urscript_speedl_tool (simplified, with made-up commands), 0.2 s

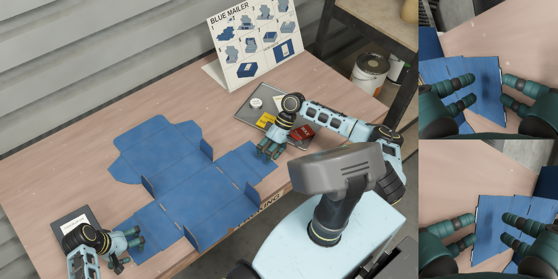R 198 1182 872, -36 83 -42, -54 -55 -63, 37, tips 19 -27 111, 19 27 111, -19 27 111, -19 -26 111. L -219 1183 540, 49 83 26, -74 56 -38, 36, tips 19 26 110, 19 -26 111, -19 -26 111, -19 26 111. Base. Camera 1193, 0 78 63, 100 0 0

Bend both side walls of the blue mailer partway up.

right: speedl(in_tool([-0.001, 0.001, 0.003, 0.00, 0.00, 0.00]), a=5)
right: rq_move(169)
right: set_thumb([0.000, 0.000, 0.000])
right: set_index([0.000, 0.000, 0.000])
right: set_middle([0.000, 0.000, 0.000])
right: set_ring([0.000, 0.000, 0.000])
left: speedl(in_tool([-0.001, -0.005, 0.005, 0.00, 0.00, 0.00]), a=5)
left: rq_move(169)
left: set_thumb([0.000, 0.000, 0.005])
left: set_index([0.000, 0.000, 0.000])
left: set_middle([0.000, 0.000, 0.000])
left: set_ring([0.000, 0.000, 0.000])
set_base([0.000, 0.000, 0.00])
